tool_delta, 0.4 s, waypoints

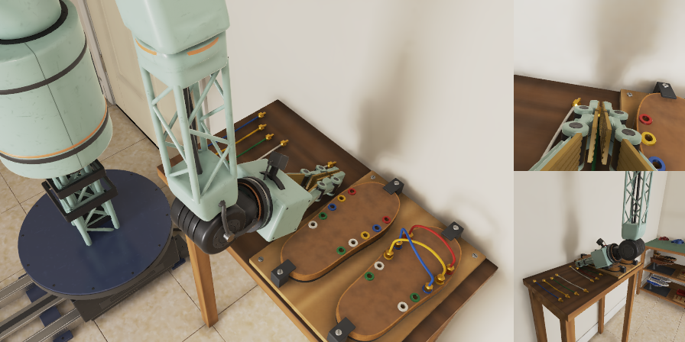R 152 736 620, 66 45 60, 67 0 -74, 3. Base. Camera 760, 0 75 66, 100 0 0

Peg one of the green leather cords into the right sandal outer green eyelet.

R579507446477460514501 B500500500
